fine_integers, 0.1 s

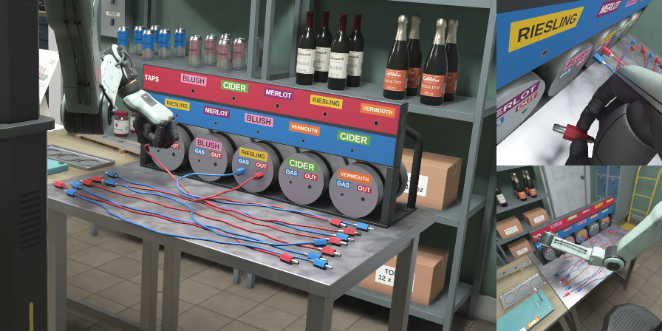R 611 219 91, 14 9 -99, 24 -97 -5, 2, tips 22 40 128, 25 68 130, 8 54 76, -14 51 68. Base. Camera -859 -987 558, 82 51 -25, 54 -84 7
61147,21916,9065,-30420,-3662,-2339,179,2166,4032,12783,2459,6844,13013,838,5398,7583,-1360,5105,6800,0,0,0

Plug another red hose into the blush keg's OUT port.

62175,17345,10283,-30252,-1771,-3476,0,2430,5461,12125,2759,5538,12323,840,5401,7575,-1358,5069,6831,6,0,2
